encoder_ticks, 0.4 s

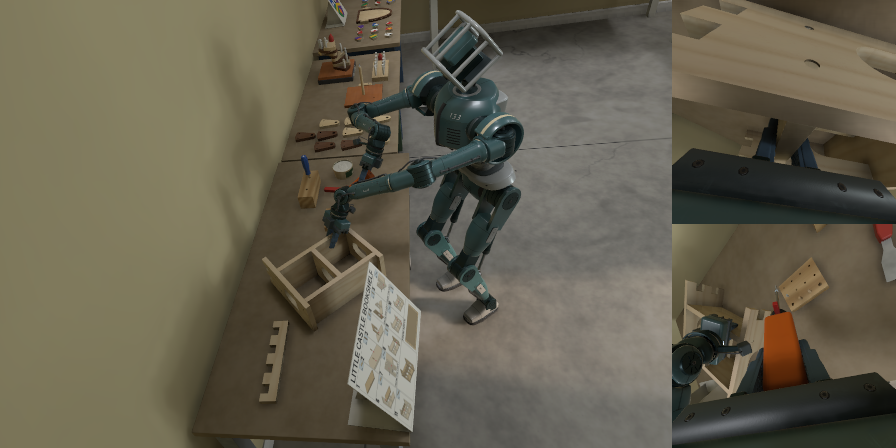R joints 76 28 -73 118 52 -98 -52, 472 -61 225, 53 5 -85, -62 -66 -43, 42. L joints 90 0 -120 43 84 -54 -115, 695 66 106, 49 10 -87, -20 98 0, 18. Torso joints 413. Base. Camera 987 1311 1386, -19 -71 -68, -90 41 -17
2914,2371,1222,3386,2640,932,1458,42,3076,2045,681,2538,3009,1436,737,18,413,0,0,2048

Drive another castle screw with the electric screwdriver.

2889,2319,1062,3479,2448,913,1458,32,3077,2046,680,2541,3007,1435,743,0,414,0,0,2048
